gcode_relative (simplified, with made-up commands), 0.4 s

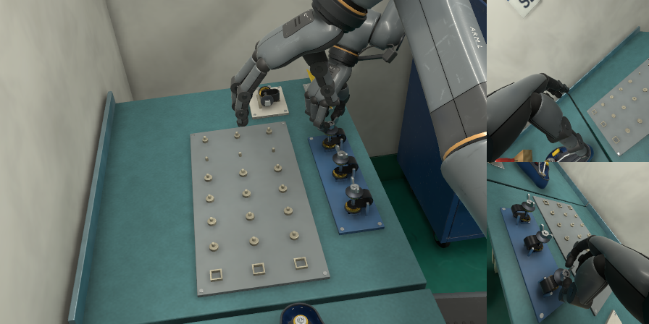R 396 -236 70, -1 2 -100, 74 67 1, 9, tips 17 29 108, 26 64 109, 6 44 75, -13 40 67. L 497 91 369, 0 0 -100, -100 0 0, 96, tips 17 13 122, 29 -106 123, 6 -107 125, -18 -107 121. Camera 516 642 753, 7 -75 -66, -100 -1 -8

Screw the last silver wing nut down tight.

T1 G91 G1 X-1.6 Y-1.3 Z-0.5 A-0.2 B0.5 C-42.3 S8.4
T2 G91 G1 X0.0 Y-0.1 Z0.0
